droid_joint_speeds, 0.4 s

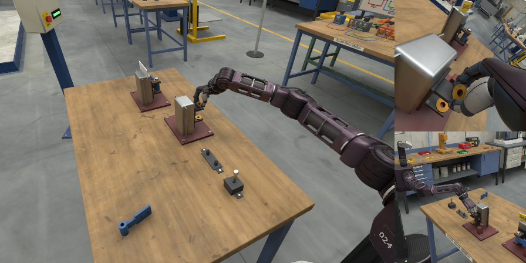R joints 97 82 -85 55 60 -65 48, 431 -700 130, 16 -2 -99, 34 -94 8, 19, tips 13 23 104, 20 54 105, 5 55 104, -8 35 50, -18 34 46. Torso joints 590. Base. Camera 637 127 681, -18 -75 -64, -98 21 3

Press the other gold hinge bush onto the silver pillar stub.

[-0.03, 0.05, -0.02, 0.17, -0.13, 0.00, 0.14, 0.77, 0.000, -0.003, 0.003, -0.002, 0.002, 0.000, 0.000, 0.003, 0.004, 0.000, -0.003, 0.005, 0.002, -0.003, 0.005, 0.000, 0.000, 0.000, 0.000]
